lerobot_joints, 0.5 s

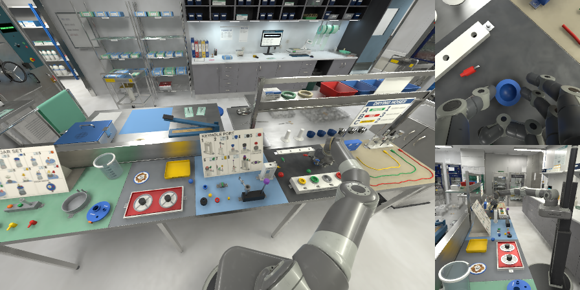R joints 45 88 70 39 -100 65 95, 845 -392 37, 38 -19 -90, -45 -89 0, 43, tips 0 -33 176, 30 42 178, 0 33 179, -30 -25 119. Torso joints 863. Base. Camera 21 174 838, 71 15 -68, 21 -98 0
{"j1.pos": 45.0, "j2.pos": 88.0, "j3.pos": 70.1, "j4.pos": 38.8, "j5.pos": -100.1, "j6.pos": 65.1, "j7.pos": 94.6, "grip.pos": 28, "thumb_x.pos": 0.0, "thumb_y.pos": -33.1, "thumb_z.pos": 176.3, "index_x.pos": 30.3, "index_y.pos": 42.5, "index_z.pos": 177.6, "middle_x.pos": 0.0, "middle_y.pos": 33.2, "middle_z.pos": 179.4, "ring_x.pos": -30.3, "ring_y.pos": -25.1, "ring_z.pos": 118.7, "t1.pos": 863.4, "forward.pos": 0.0, "left.pos": 0.0, "turn_left.pos": 0.0}

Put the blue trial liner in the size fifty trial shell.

{"j1.pos": 50.7, "j2.pos": 80.9, "j3.pos": 69.0, "j4.pos": 50.1, "j5.pos": -99.3, "j6.pos": 67.3, "j7.pos": 99.6, "grip.pos": 19, "thumb_x.pos": 0.0, "thumb_y.pos": -23.2, "thumb_z.pos": 173.6, "index_x.pos": 30.3, "index_y.pos": 42.1, "index_z.pos": 177.6, "middle_x.pos": 0.0, "middle_y.pos": 17.4, "middle_z.pos": 175.4, "ring_x.pos": -30.3, "ring_y.pos": -25.0, "ring_z.pos": 118.6, "t1.pos": 863.4, "forward.pos": 0.0, "left.pos": 0.0, "turn_left.pos": 0.0}
